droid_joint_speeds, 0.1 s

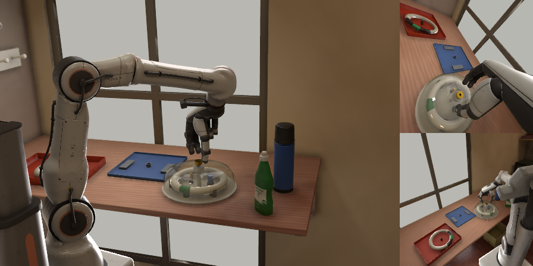R joints 36 4 100 12 90 -119, 515 -160 896, -1 1 -100, 67 74 0, 66, tips 21 20 177, 34 107 178, 9 109 178, -14 57 94, -31 55 85. Torso joints 278. Base. Camera -749 -806 1433, 85 43 -31, 44 -90 -3

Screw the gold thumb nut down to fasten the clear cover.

[-0.03, 0.19, -0.24, -0.26, 0.48, -0.74, 0.66, 0.000, 0.027, 0.000, 0.000, -0.050, 0.000, 0.000, -0.050, 0.000, 0.000, 0.000, 0.000, 0.000, 0.000, 0.000, 0.000, 0.000, 0.000, 0.00]
